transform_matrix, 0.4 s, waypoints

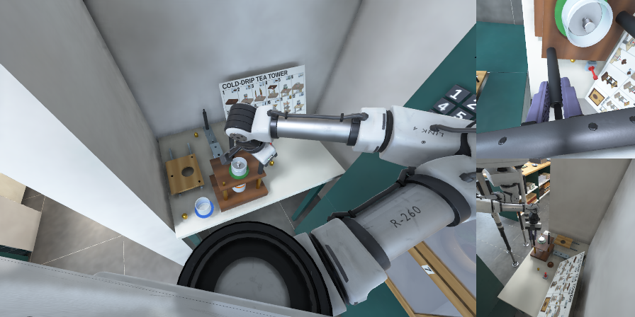R 601 -8 971, 30 -26 -92, 65 76 0, 17. Base. Head 9 54. Camera 242 12 1450, 58 10 -81, 16 -99 0
matrix: -0.700 0.646 0.304 0.601 0.589 0.764 -0.263 -0.008 -0.402 -0.005 -0.915 0.971; gripper: 0.017
base: 0.000 0.000 0.000
head: 0.163 0.942

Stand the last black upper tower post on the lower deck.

matrix: -0.698 0.646 0.309 0.601 0.592 0.764 -0.259 -0.008 -0.403 0.002 -0.915 0.971; gripper: 0.030
